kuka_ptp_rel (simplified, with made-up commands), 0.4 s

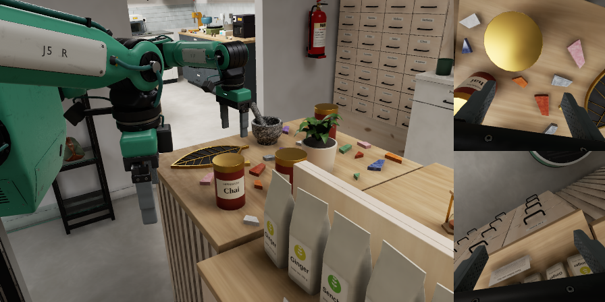R joints -13 126 24 132 122 -73 49, 392 -312 289, 0 0 -100, 0 100 0, 110. L joints 96 33 -88 95 -85 94 -93, 608 131 219, -1 0 -100, -41 91 0, 84. Torso joints 705. Base. Camera 450 -820 581, 13 90 -41, 99 -16 -5

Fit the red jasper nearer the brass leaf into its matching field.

R: PTP_REL {A1 0.08, A2 -0.09, A3 -0.08, A4 0.12, A5 -0.09, A6 0.01, A7 0.05}
L: PTP_REL {A1 -5.33, A2 3.01, A3 -3.78, A4 -7.39, A5 -4.94, A6 -6.32, A7 32.33}
